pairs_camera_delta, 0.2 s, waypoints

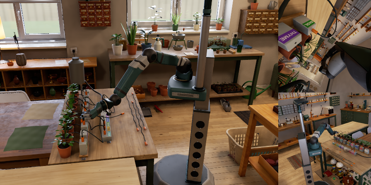R -350 141 1482, -98 19 11, -3 38 -92, 0, tips 17 35 107, 19 49 108, 7 45 62. Base. Camera 909, 1 -92 -39

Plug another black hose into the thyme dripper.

position x=+0 y=+30 z=+13 rotation rx=+0.4 ry=-0.2 rz=+0.4 thumb thumb_x=+1 thumb_y=+10 thumb_z=-5 index index_x=+2 index_y=-10 index_z=-7 middle middle_x=+0 middle_y=+0 middle_z=+0 | base forward=+0 left=+0 turn_left=+0.0
